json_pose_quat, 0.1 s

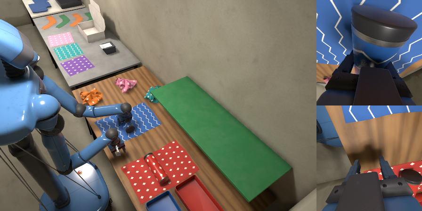R 370 -222 57, 10 0 -99, 99 -1 10, 58. L 523 24 34, 0 31 -95, -100 0 0, 77. Base. Camera 139 -1033 1348, 38 58 -72, 85 -53 2
{"right": {"position": [0.370, -0.222, 0.057], "rotation": [0.036, 0.708, 0.704, 0.036], "gripper": 0.058}, "left": {"position": [0.523, 0.024, 0.034], "rotation": [0.108, -0.697, 0.700, 0.111], "gripper": 0.077}, "base": [0.000, 0.000, 0.000]}

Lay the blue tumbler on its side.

{"left": {"position": [0.523, 0.024, 0.033], "gripper": 0.071}}
